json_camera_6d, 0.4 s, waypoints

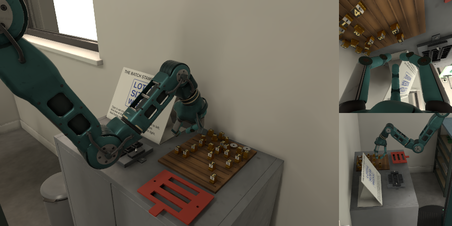R 44 52 858, -16 60 79, -97 -25 -1, 23, tips 0 -20 152, 17 10 152, -17 10 152. Base. Camera 1426, 0 -90 -43
{"arm": {"position": [0.044, 0.052, 0.858], "rotation": [-0.193, 0.762, -0.618, -0.967, -0.254, -0.011], "gripper": 0.023, "thumb": [0.000, -0.020, 0.152], "index": [0.017, 0.010, 0.152], "middle": [-0.017, 0.010, 0.152]}, "base": [0.000, 0.000, 0.000]}

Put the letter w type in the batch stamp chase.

{"arm": {"position": [0.030, 0.086, 0.873], "rotation": [0.276, 0.456, -0.846, -0.961, 0.115, -0.251], "gripper": 0.023, "thumb": [0.000, -0.020, 0.152], "index": [0.018, 0.010, 0.153], "middle": [-0.018, 0.010, 0.153]}, "base": [0.000, 0.000, 0.000]}
